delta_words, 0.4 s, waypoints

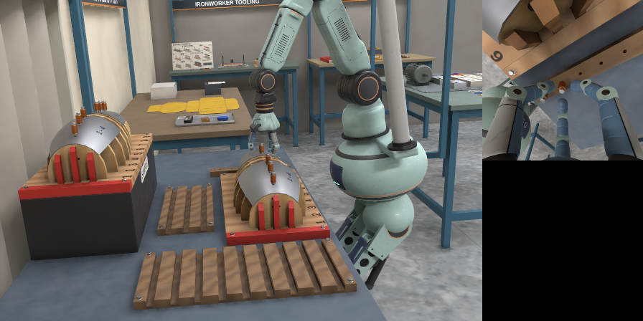R 63 459 1622, 1 100 0, -56 1 83, 30, tips 0 -23 146, 20 12 146, -20 11 147. Base. Camera 517, -1 28 96, 100 5 0

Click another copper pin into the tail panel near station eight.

R down 17 close 14t500508500i494496500m508496500 B500500500
